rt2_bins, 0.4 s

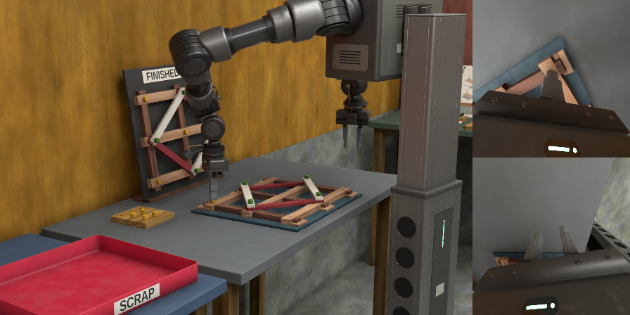R 299 -221 932, 0 0 -100, -91 -42 0, 33. L 383 378 850, 1 1 -100, 84 -54 0, 0. Base. Camera -1155 1900 1432, 67 -71 -21, -73 -69 0

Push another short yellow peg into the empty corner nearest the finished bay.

0 128 128 128 128 128 128 178 133 147 160 128 128 128 195 128 128 128
